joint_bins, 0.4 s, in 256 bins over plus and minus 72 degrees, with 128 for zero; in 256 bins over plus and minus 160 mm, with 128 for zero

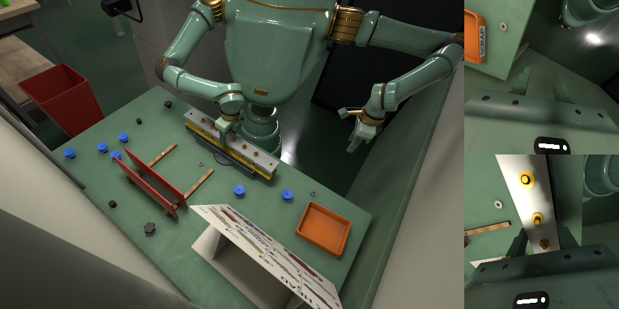R joints 66 22 -77 104 107 -123 51, 403 -62 959, 0 -3 -100, -94 34 -1, 56. L joints 115 82 -121 126 -123 96 -80, 342 374 1030, 0 0 -100, -100 8 0, 42. Torso joints 400. Base. Camera 955 120 1657, -56 -17 -81, -31 95 2

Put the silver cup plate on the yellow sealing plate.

126 128 128 127 125 129 126 106 128 128 128 128 128 128 128 98 128 128 128 128
